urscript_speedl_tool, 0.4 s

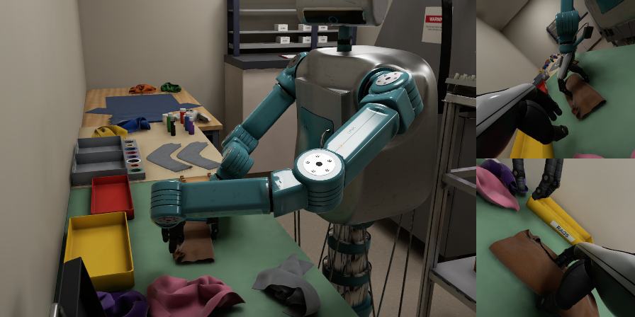R -108 574 1118, -2 100 0, -99 -2 -16, 68, tips 16 7 125, 21 90 126, 4 89 125. L -152 501 947, -7 97 25, 23 26 -94, 22, tips 15 -28 124, 21 -65 126, 4 -65 125. Base. Camera 589, 0 31 95, 100 0 0

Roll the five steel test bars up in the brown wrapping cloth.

speedl(in_tool([0.000, 0.001, -0.011, 0.00, 0.00, 0.00]), a=5) # right
rq_move(115) # right
set_thumb([0.000, 0.000, 0.000]) # right
set_index([0.000, 0.000, 0.000]) # right
set_middle([0.000, 0.000, 0.000]) # right
speedl(in_tool([0.000, 0.000, 0.000, 0.00, 0.00, 0.00]), a=5) # left
rq_move(197) # left
set_thumb([0.000, 0.000, 0.000]) # left
set_index([0.000, 0.000, 0.000]) # left
set_middle([0.000, 0.000, 0.000]) # left
set_base([0.000, 0.000, 0.000])
